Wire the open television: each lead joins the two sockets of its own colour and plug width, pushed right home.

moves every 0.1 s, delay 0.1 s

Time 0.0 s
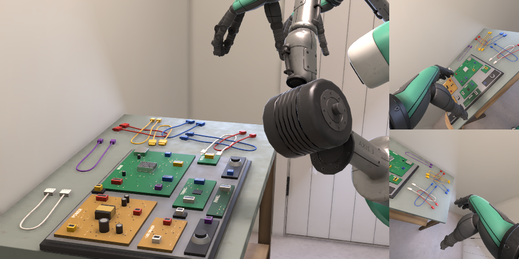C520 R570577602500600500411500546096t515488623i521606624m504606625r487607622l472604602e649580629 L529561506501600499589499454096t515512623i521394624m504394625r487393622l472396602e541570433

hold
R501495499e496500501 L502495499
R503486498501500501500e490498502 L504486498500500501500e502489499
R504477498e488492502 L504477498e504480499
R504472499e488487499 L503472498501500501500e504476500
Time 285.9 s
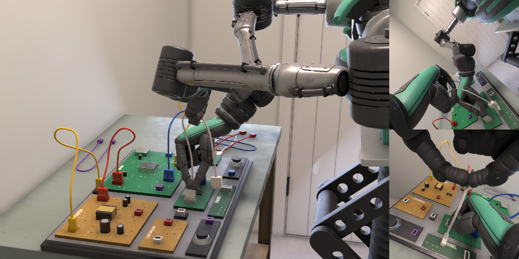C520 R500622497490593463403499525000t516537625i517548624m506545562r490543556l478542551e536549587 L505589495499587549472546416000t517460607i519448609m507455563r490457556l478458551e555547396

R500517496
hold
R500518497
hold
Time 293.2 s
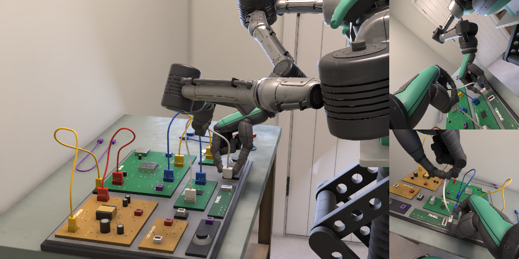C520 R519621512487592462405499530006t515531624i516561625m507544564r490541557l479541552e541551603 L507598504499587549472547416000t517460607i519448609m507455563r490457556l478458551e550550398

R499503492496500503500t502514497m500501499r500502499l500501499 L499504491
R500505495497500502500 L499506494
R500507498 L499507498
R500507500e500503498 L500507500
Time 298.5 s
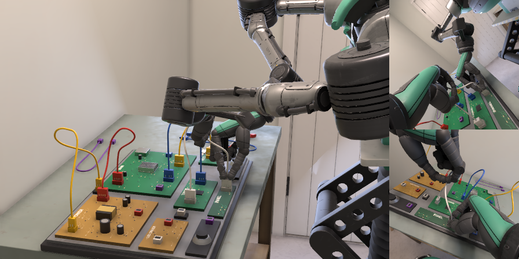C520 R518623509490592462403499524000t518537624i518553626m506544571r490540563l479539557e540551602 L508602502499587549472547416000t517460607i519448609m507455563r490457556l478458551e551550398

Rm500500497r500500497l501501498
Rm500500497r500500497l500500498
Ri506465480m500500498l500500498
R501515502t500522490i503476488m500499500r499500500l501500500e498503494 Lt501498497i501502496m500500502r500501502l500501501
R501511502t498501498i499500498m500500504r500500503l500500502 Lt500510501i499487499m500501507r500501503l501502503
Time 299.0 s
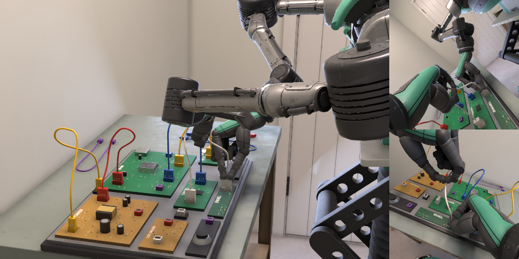C520 R518623509490592462403499524000t518538624i517552626m506544568r490540560l479540554e540551601 L507602502499587549472547416000t517460607i519448609m507455563r490457556l478458551e551550398

R501507501t497487500i497517499m500500506r500500504 Lt499520500i497478499r500502508l501502507
R501503500t497484500i498520499m500500506 Lt499519500i497478500m500502508r500501505l501501504
R502498503t497482501i497522499m500500503r500500502l500500502 Lt499514501m499500506l500501503
R502493505t496484501i498513500r500500502 Lt499506500r500500502l500500502
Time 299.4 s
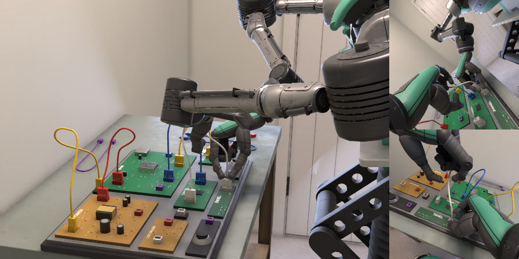C520 R518623510491593463403500525013t516527624i516567625m506543574r490540564l479540557e540551601 L507602501500587549472547416021t517478607i516427608m507457572r490459563l479460557e551550398

R502490508t499496500i499502500r500500502l500500502 Li500499500
R503492510t500502500i500497501 Lt500501499r500500502
R503494510 L500497498r500500502l501500501
R502495508l500499501e503492506 L500494496
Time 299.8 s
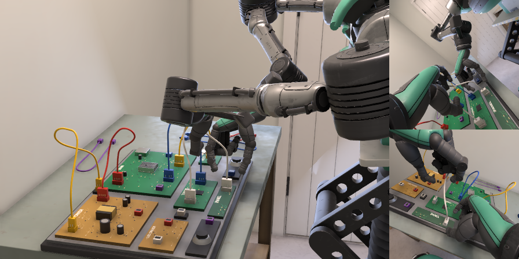C520 R519620513491593464403500525023t515520624i515573625m506543574r490540566l478540559e542548605 L507602501499587549472547416026t516482607i516424607m506456574r490459565l478461558e551550398

R501497505e502494503 L500488493
L500484489l500500501
L500481488
L500482489
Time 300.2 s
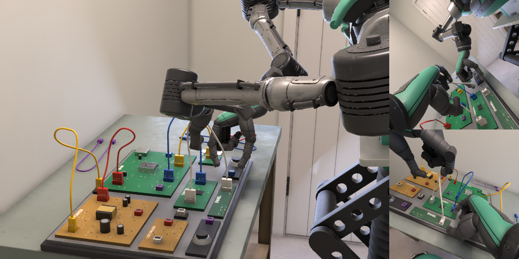C520 R520619515491593464403500525021t515522624i515572625m506543574r490540566l478539560e542547606 L507596498499587549472547416026t517482606i516425607m506456574r490459566l479461559e555548397

L500487492
L500492495
L500496498
hold
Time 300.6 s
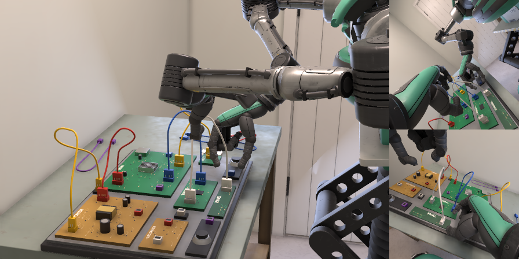C520 R520619515491593464403500525021t515522624i515572625m506543574r490540566l478539560e542547606 L507591495499587549472547416026t517482606i516425607m506456574r490459566l478461560e557546396

hold
R498494502t500494500i500506500 L500498499499500500500t500499500
R496487503501500500500t500493500i500507500 L499496497t500497500i500503500m500500499r500500499l500500499
R493477506502500500500 L499494494498500500500t500498500i500502500m501500500r500501500l501500500
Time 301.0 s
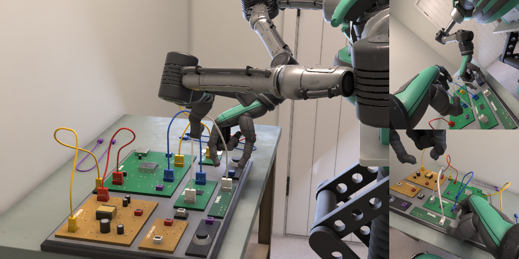C520 R519617515491593464403500525025t515519624i515575625m506543574r490540566l478539560e543545607 L507591494499588548472546416026t516481606i516425607m506456574r490459566l478461560e557546396

R490468508503500500500e506477507 L498492492496500500500
R486459510504500499500e509471510 L497489490495500500500t500496499i500504499m500500498r500500499l501500499
R484453511504500499500e511470509 L497487489494500500500t500501500i500501500m499500500r500500501l500501500
R484450513504500499500e514470512 L497486487494501500500t500498499i500503499m500500499r500500499l500500499
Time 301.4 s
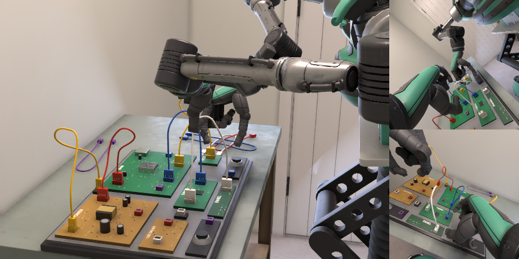C520 R514602519492594468403500525031t515515624i515579625m506543574r490540566l478539560e547534611 L506587490499590543472541413021t516478606i517428607m506456573r490460565l479461559e559545395

R486451515504500499500e515473512 L497486487494501500500t500501501i500499501m500500501r500500501l500500501
R490454519505500499500 L496486487494500500500
R498462523505500499500 L497487488494500500500
R510471521504500499500 L497487488494501500500
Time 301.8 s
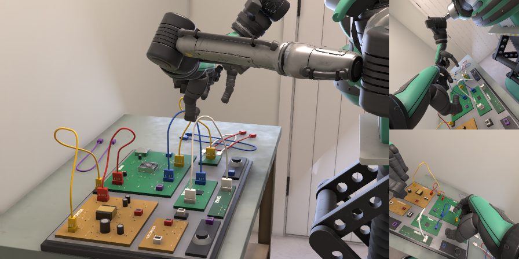C520 R509582526493596474403500525031t515515624i515579625m506543574r490540566l478539560e554524617 L504581484500594535471533410021t516479607i517428608m506456574r490460566l479461560e559544395

R520479517504500499500 L497486488494501500500
R527488509504500498500 L497488490495500500500
R528494502503500499500e506490499 L498490491496500500500
R523498498502500499500e503490496 L498493493497500500500
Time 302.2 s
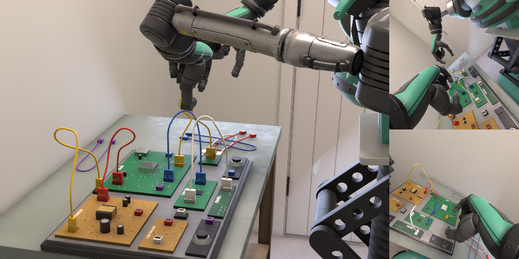C520 R518575533495598480403500525031t515515624i515579625m506543574r490540566l478539560e559520621 L503576480500596528471526408022t516479607i517428608m506456574r490460566l479461560e559544395

R516500497502500499500 L498496496
R508500498 L499498499499500500500
hold
hold
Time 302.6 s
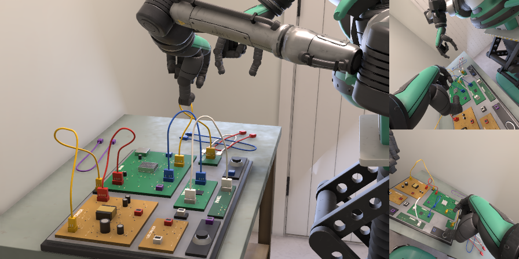C520 R524574532495598482403500525031t515515624i515579625m506543574r490540566l478539560e559518619 L502575478500597525471524407022t516479607i517428608m506456574r490460566l479461560e558544395

hold
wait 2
R500500499
hold
hold
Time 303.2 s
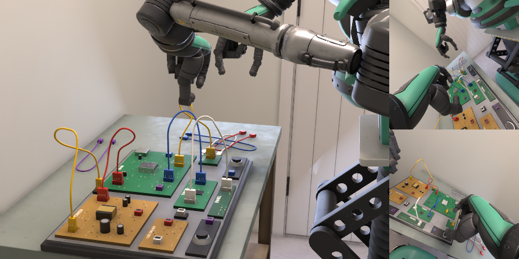C520 R524575532495598482403500525031t515515624i515579625m506543574r490540566l478539560e559518619 L502575478500597525471524407022t516479607i517428608m506456574r490460566l479461560e558544395

hold
B496499500
B484498501
B469496501
B460495501
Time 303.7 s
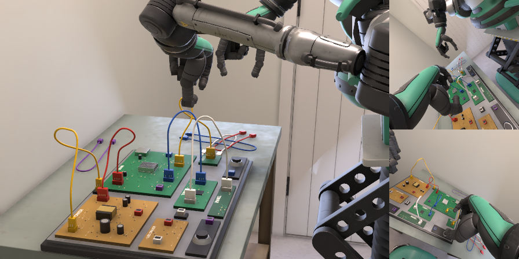C520 R528575531496598482403501525031t515515624i515579625m506543574r490540566l478539560e565518618 L507575477501597525471524407022t516479607i517428608m506456574r490460566l479461560e565544395

B462496501
B474497501
hold
hold
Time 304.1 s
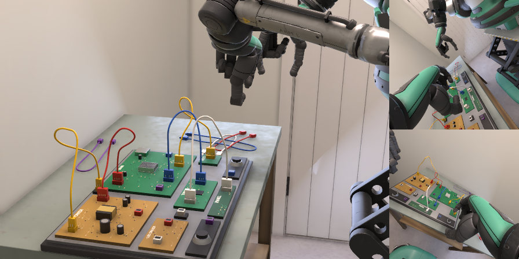C520 R544574528494598482403499525031t515515624i515579625m506543574r490540566l478539560e576518616 L523574474498597525471524407022t516479607i517428608m506456574r490460566l479461560e577544393

L491503502
hold
hold
hold
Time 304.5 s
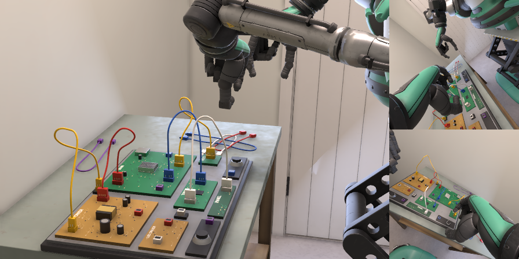C520 R541575529495598482403500525031t515515624i515579625m506543574r490540566l478539560e575518617 L519575475500597525471524407022t516479607i517428608m506456574r490460566l479461560e576544393

hold
hold
hold
hold
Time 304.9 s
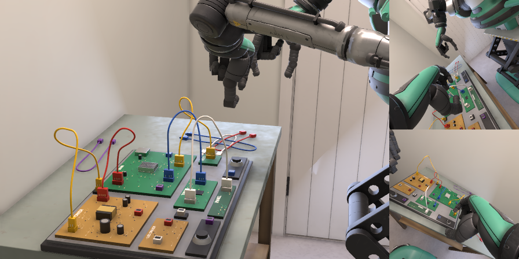C520 R541575529495598482403500525031t515515624i515579625m506543574r490540566l478539560e576518617 L520575475500597525471524407022t516479607i517428608m506456574r490460566l479461560e576544393

R495499502t500503500i500496500 L502502506t501495500i501505500
R487499504t501509499i501492499m500500499r500500499l501500499 L503506513499500500500t501490500i501510500
R474500508499499500500t500502500i500498500m500500501r499500500l501500500 L503512524498500500500t501495499i500501499
R463501512498498501500t501508499i501492499m500500499 L503517535498500500500t500497498i500502498m500500499r500500498l500500498
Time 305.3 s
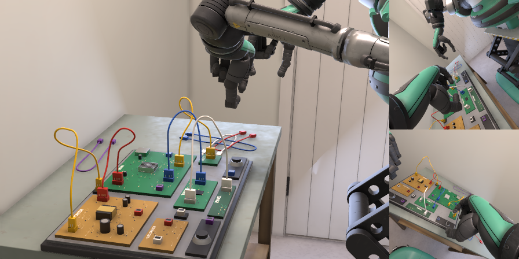C520 R536574530496598481403500524023t515520624i515573625m506543574r490540565l479539559e576520618 L521577480500597524471523407011t517472607i518434608m506456574r490460566l479461560e573545394

R455501517497497501500t500498501i500502501m500500501r500500501e506512511 L505522545497500500500t500501500i500504500m500500501r500500499l501500500
R453501522497497501500 L506525551496500500500t500495500i500504501r500500501l501500500
R460501531498498501500 L507527554497500500500t500498501i500504501m500500501r500500501l500500501
R471502539498498501500 L507527554497499501500t500497500i500503500
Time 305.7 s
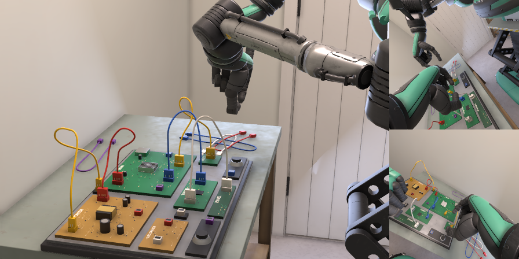C520 R517575539496597478402501520025t515519624i515575626m506543575r490540566l479539560e579526624 L523588501500598519471518406008t517469606i518436608m506456575r490460566l479461560e558551401

R484503549497497501500 L508527554497499501500t500498500e462515529
R494504556497497501500 L508527555497500501500i500501500e461514535
R499505560497498501500 L507526555497500501500t501499499i501503499m500500499r500500499l500500499
R501505561497498501500e546516523 L507527555496499500500t501500500i500501500m500500499r500499500l501500500
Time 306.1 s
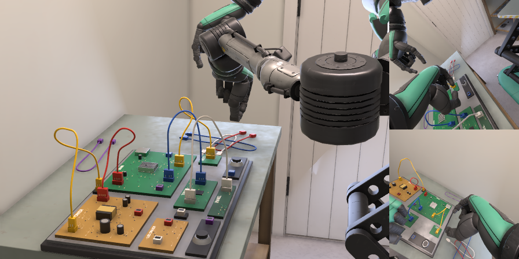C520 R512577562496596473401501516025t515519625i515575626m506543575r490540566l479539560e595534636 L526600524500599514471513405005t517467606i518439608m506456574r490460566l478461560e542558415

R501505561498497501500e547514519 L507528554496499500500t500500499i500502499r500499500
R502506560498497501500e542514513 L506527554497500501500t500496498i500504498m500500498r500500498l501500498
R508508556498498500500e540513510 L506527554497500501500t500499500i500499500m500500501r500501500l500501500
R515510552498498500500 L507527554497499501500t500500501i500499501l500500501
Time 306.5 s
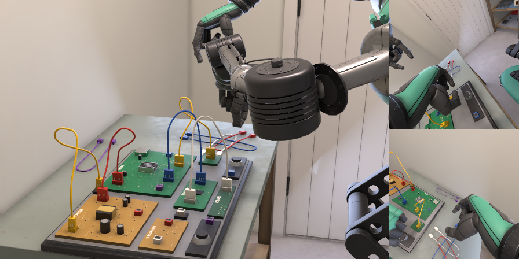C520 R514580587496595469401500512025t515519625i515575626m506543575r490540566l479539560e614540642 L529611547500600508471508405001t518465605i518441607m506457573r490460565l479461558e529563437

R524515547498497501500 L507528554497499501500r500500501l500500501
R531519542498497500500 L507527554497499501500e493510558
R538522538498497500500 L507525550497500500500e497508555
R541523534498497500500 L505522544497500500500e502507549
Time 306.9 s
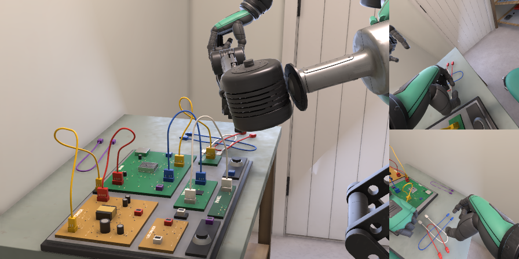C520 R526587606497594466400500508025t515519625i515575626m506543575r490540566l479539560e634546643 L532623569500600503471503404004t518467606i518439608m506457574r490460566l479461560e526568462

R538521530498497500500 L504518533
R532517525498498500500 L502512523499499501500
R523513517 L500507512
R514507511500499499500
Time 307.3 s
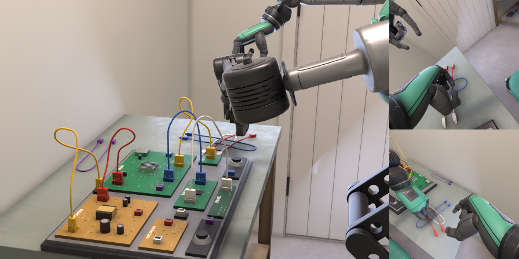C520 R540595617497593463400499506025t515519625i515575626m506543575r490540566l479539560e650550639 L534628580500600500472500404004t518467606i518439608m506457574r490460566l479461560e527570474

R506503505500499499500 L499501500
hold
R500500500 L500500500
hold
hold
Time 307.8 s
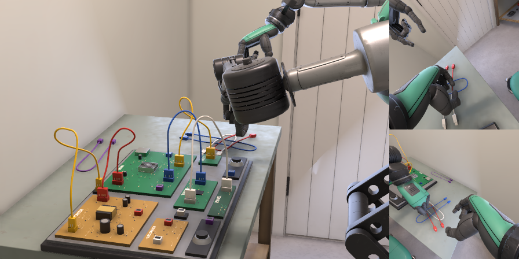C520 R542596618498593463400500505025t515519625i515575626m506543575r490540566l479539560e651550639 L534629580500600500472500404004t518467606i518439608m506457574r490460566l479461560e527571474

hold
R499503498500497500500t500495500i500504500 L500500500501500503500
R497507496500493500500t500490500i500510500 L501501499502500507500
R494513493499487500500t500485500i500515500 L501502499503500513500
R492518489499481500500t500482500i500517500 L501502499505500517500
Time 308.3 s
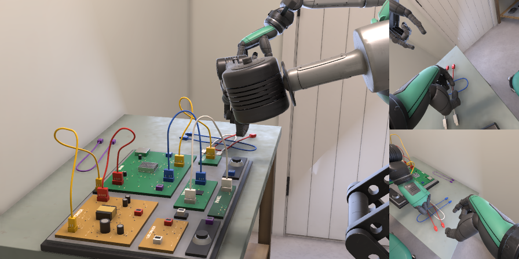C520 R541598617501593462400500497035t515513625i515582626m506543575r490540566l479539560e647549640 L534629580493600502472500404004t518467606i518439608m506457574r490460566l479461560e527570473

R490523487499477500500t500482500i500517499 L502503500506500519500
R488527485499473499500t500487500i500512499 L502503500505500519500
R487528484499471499500 L502503499504500515500
R487528483499471500500 L501502499503500510500
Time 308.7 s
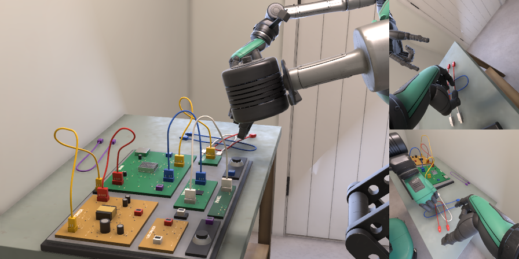C520 R537608611516592464408501462065t515492624i515602625m506543575r490540566l479539560e630548643 L533630580467594510472500404004t518467606i518439608m506457574r490460566l479461560e527570471

R486526481499471500500
R485524479499471500500e444502495
R484521477500471500500 Le499497501
R483518477500472500500
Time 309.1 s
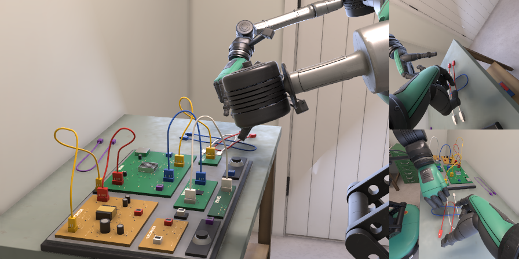C520 R531619603530591472432500427066t515492624i515602625m506543575r490540566l479539560e606549641 L533630580461591511472500404004t518467606i518439608m506457574r490460566l479461560e527571470

R485514477500475499500
R488512480500479499500 L500500500
R491507486500485500500
R494505491500490500500
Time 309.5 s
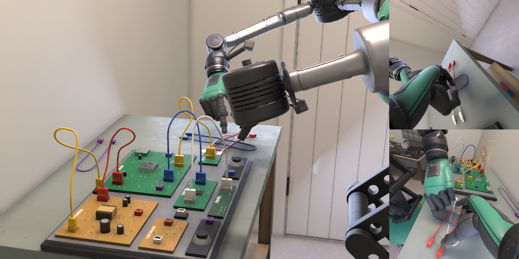C520 R525625595539591484461500408066t515492624i515602625m506543575r490540566l479539560e589553634 L533630580461592511472500404004t518467606i518439608m506457574r490460566l479461560e527570471

hold
R500500499500499500500
hold
hold
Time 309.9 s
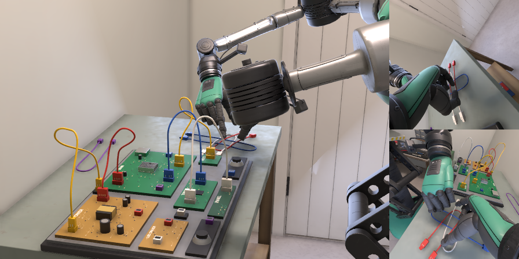C520 R525626593540591486467500405066t515492624i515602625m506543575r490540566l479539560e587553633 L533630580461591511472500404004t518467606i518439608m506457574r490460566l479461560e527570471

R501504500t500503500i500497500
R502509500t500505501i500496501m500500499
R502511501t500516503i500485503m500500497r500501498l500501498
R502511501t500503501i500496501m500500499r500500499l500501500
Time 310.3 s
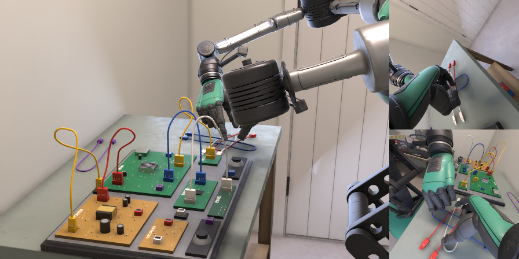C520 R525629593540591486467500406057t515498625i515597626m506544574r490540566l479539559e587555632 L533630580461591511472500404004t518467606i518439608m506457574r490460566l479461560e527570471

R502510500t500512501i500487501m500500498r500500498l500501498
R501509500t501518500i501481500m500500497r500500497l500500497
R500507500t501524500i501476500l501500497
R500506500t500487498i500514498m500500503r500500502l500500502
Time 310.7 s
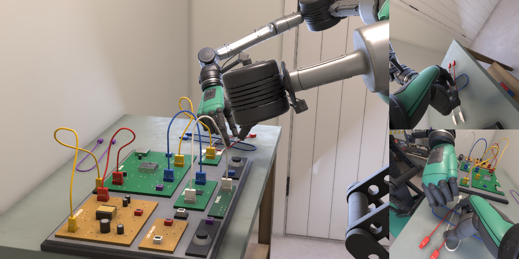C520 R525633593540591486467500406027t516517627i516576628m506544570r490540563l479540556e586557632 L533630580461591511472500404004t518467606i518439608m506457574r490460566l479461560e527570471

Ri499525497m500500504r500500502l500500502
Rt499473497i499532496
Rt499479496i499521495r500500501l500500501
Rt499487496i500504499
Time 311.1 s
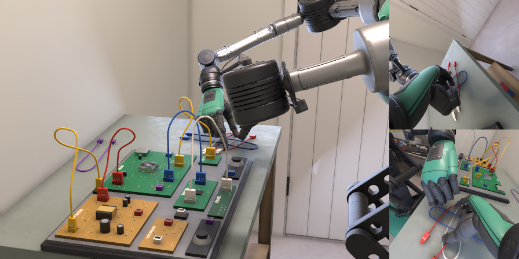C520 R525634593540591486467500406063t516495624i515604624m506544574r490540565l478540558e586557632 L533630580461591511472500404004t518467606i518439608m506457574r490460566l479461560e527570471

Ri500497501r500500501
Rt499495498i500495501
Rt500504501i500495501
Rt500507503i500496501
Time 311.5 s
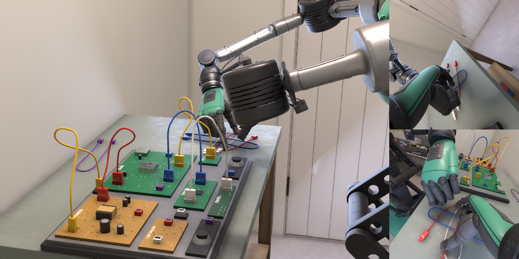C520 R525634593540591486467500406069t515488622i515600625m506544574r490540566l478539559e586557632 L533630580461591511472500404004t518467606i518439608m506457574r490460566l479461560e527570471

Ri499497501
hold
Rt500504501i500497501
R501501501t500507501i500494501
